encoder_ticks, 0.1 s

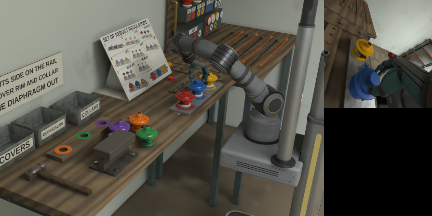R joints 133 -47 99 94 10 86 99, 407 -143 89, 0 0 -100, -70 -71 0, 39, tips 12 14 104, 20 65 105, 5 65 105. Torso joints 405. Base. Camera -262 1677 850, 38 -82 -42, -90 -43 4
3560,1517,3173,3113,2162,3028,3179,39,12,14,104,20,65,105,5,65,105,405,0,0,2048

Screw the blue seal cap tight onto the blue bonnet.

3358,1648,3092,3291,2027,2765,2983,40,12,13,104,20,66,105,5,65,105,405,0,0,2048
